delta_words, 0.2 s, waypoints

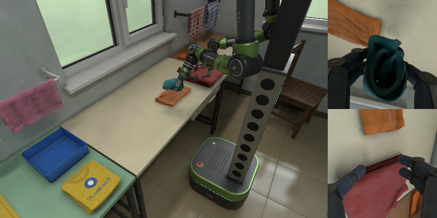R 242 693 1285, -48 81 33, -66 -59 46, 55, tips 0 -37 145, 12 35 146, -12 35 146. L 62 637 1026, -35 91 24, -34 12 -93, 23, tips 0 21 146, 12 -20 147, -12 -19 147. Base. Camera 979, -2 62 78, 100 3 0

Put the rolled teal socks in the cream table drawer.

R right 0 open 1t500500500i500500500m500500500 L right 0 close 1t500499499i500500500m500500500 B493497500
